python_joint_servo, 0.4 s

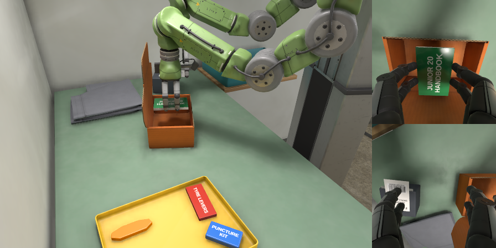R joints 3 -38 74 78 117 151 23, 400 -217 149, 0 -1 -100, -2 100 -1, 126, tips 18 -74 146, 18 74 147, -18 74 146, -18 -74 147. L joints -29 -4 40 78 118 151 57, 440 -1 112, 0 0 -100, -1 100 0, 67, tips 19 42 146, 18 -41 147, -18 -41 147, -18 42 146. Torso joints 771. Base. Camera 427 812 540, -4 -84 -54, -100 5 0
right.servo_j([0.054, -0.661, 1.293, 1.359, 2.043, 2.634, 0.401])
right.gripper.move(0.126)
right.move_thumb(0.018, -0.074, 0.146)
right.move_index(0.018, 0.074, 0.147)
right.move_middle(-0.018, 0.074, 0.146)
right.move_ring(-0.018, -0.074, 0.147)
left.servo_j([-0.505, -0.071, 0.693, 1.366, 2.052, 2.629, 0.997])
left.gripper.move(0.067)
left.move_thumb(0.019, 0.042, 0.146)
left.move_index(0.018, -0.041, 0.147)
left.move_middle(-0.018, -0.041, 0.147)
left.move_ring(-0.018, 0.042, 0.146)
torso.move(0.771)
base.move(0.000, 0.000, 0.000)

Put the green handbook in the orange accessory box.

right.move_index(0.018, 0.073, 0.147)
right.move_ring(-0.018, -0.073, 0.147)
left.servo_j([-0.498, -0.005, 0.490, 1.397, 2.226, 2.405, 1.147])
left.gripper.move(0.053)
left.move_thumb(0.019, 0.033, 0.145)
left.move_index(0.018, -0.026, 0.145)
left.move_middle(-0.018, -0.027, 0.145)
left.move_ring(-0.018, 0.028, 0.145)
